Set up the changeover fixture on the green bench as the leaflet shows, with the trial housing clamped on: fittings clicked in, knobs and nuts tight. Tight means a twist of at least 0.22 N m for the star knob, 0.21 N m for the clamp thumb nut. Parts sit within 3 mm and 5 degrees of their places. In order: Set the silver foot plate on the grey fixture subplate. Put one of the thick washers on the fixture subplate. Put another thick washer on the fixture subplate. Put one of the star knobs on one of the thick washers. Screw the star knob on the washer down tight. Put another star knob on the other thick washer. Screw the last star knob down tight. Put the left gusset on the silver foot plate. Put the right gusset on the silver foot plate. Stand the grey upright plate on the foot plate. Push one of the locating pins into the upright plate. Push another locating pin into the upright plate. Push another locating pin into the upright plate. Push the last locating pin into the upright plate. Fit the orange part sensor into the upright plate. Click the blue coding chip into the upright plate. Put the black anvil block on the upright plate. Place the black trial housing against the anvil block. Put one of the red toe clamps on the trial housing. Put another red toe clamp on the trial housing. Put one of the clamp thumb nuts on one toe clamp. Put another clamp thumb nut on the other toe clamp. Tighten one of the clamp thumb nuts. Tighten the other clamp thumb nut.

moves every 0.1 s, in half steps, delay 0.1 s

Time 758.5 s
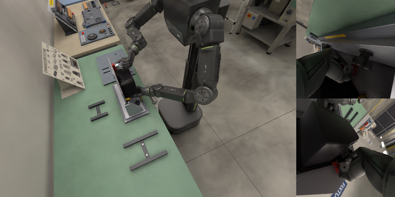C555 R444630402408500462536530412014t513521604i513557605m506536561r492534555l482533549e459631509 L451684385408493463536450421014t513480604i513443605m506463560r491466553l482467548e558643351

R503498502494500498500t502521493i503478492m500500497l501500498 L502498501494498498500i502520493m500500497r500500498l501499498
R503498502466502486500m500500497r500500498e528534515 L500496503466496488500i503520493r500500498
R503498502431502473500r500500498l501500498 L500496503433494474500m500500497r500500498l500500498
R503498502402500462500m500500497r500500498l500500498 L502498501403492461500r500500498l500500498
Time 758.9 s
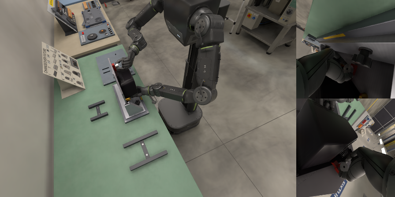C555 R444630402407500463537520409013t512521604i515557605m506536557r492534552l483533547e460632510 L450684385408492462536442427013t515479604i513443605m506463557r491466551l482466546e557642350

R503496502388498457500 L503502500389492453500e398468491
R505498503394498459500t503522493i501480493m500500497r500500498l500500498 L504502501393492454500t499480494m500500498r500499498l500499498
R504502505409500465500e707610441 L504500501407492458500
R502508504423502470500e651566446 L504498501419492465500
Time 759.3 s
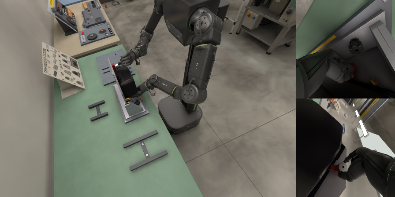C555 R444629402408500462534456417014t515519604i515555605m506536554r492534550l482533545e483652511 L450684385408491463519405475014t515480604i514443605m506463554r492466549l482466544e543637347

R503508502441502476500t500522494i500483494m500501499r500501498l500501499e572526465 L503498500436494472500i502519493m500499499r500499499l500499499
R503504502463500486500e518506486 L502498501460496484500
R503500502t503511498i501490497r500500499 Lt501489497i501511497
R505498503t502500500i502498500m500499501r500499501l500499501 L502498504494498498500t501499500i501501500m500501501r500501501l500501500
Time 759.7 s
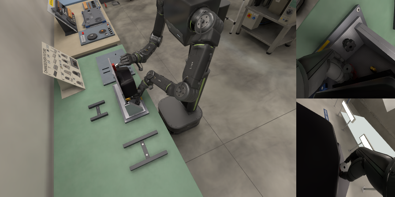C555 R444630402407501462526429435014t512521604i512557605m506537553r492534548l482534543e501660504 L451684385407493463505400508014t513479604i513443605m506462553r492465548l482465543e534637352

R505498503508500503500t502498500i503499500 L505498503509500504500t500501500i500499500
R503500502532502513500t501498500i501500500e500498507 L503498502532502513500t500501500i501499500
R503496502553500523500t501497500i501501500e450482528 L503498502555504522500t500502500i500499500
R504494501570500530500t500497500i500501500 L503498502572506529500t500502500i500498500
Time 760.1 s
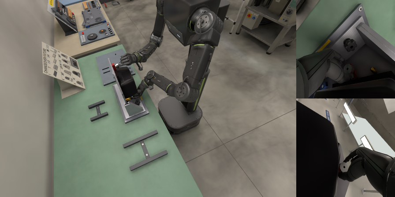C555 R444630402407500463528436429016t513519604i515560606m506536554r492533549l482533544e501661504 L451684385408493463508400499017t513481604i514441605m506463554r492466549l481466543e534637352

R503496500589498536500t500497500 L502500501591508538500t500503500i500498500
R502502501606500541500t500498500 L502498501604508544500t500502500
R499508504616500543500 L502498501611510547500i500499500m500500503r500500502l500500502
R501508506612500543500 L504498501605512542500i499500500m500500505r500500503l501501503
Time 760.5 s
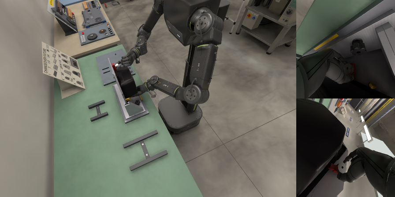C555 R444629401407499463537484408021t514515604i515560606m506536554r492533549l482533544e478649511 L450684385408492461529418450020t513484604i514439605m506463554r492466549l481466543e545637347

R501504506581498531500t499500500i499501500m500500504r500500502l500500502 L507502500574510528500i499500500m500500505r500501503l501501505
R500500503546498515500t499501500m500500505r500501504l500500503 L508506499t499500500i499499500m499500505r500501503
Ri498502500m500500505 L504504501514504505500l500500503
Rm499501505r500500503 Lr500500502
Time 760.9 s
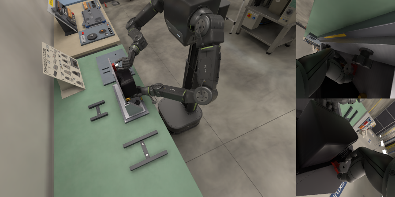C555 R444630402407499462536530411021t513515604i514561606m506536558r492534552l482533547e460632510 L451684385408493462536449422021t513484604i513438605m505463560r492467553l482467548e557643350

Rl500500501 Lm500500501l500500502
Rt500503500i500496500r500500502l500500503 Lt500497500i500502500r500499502
Rt500505500i500495500m500500501 Lt500495500i500505500m500500501
Rt500505500 Lt500495500
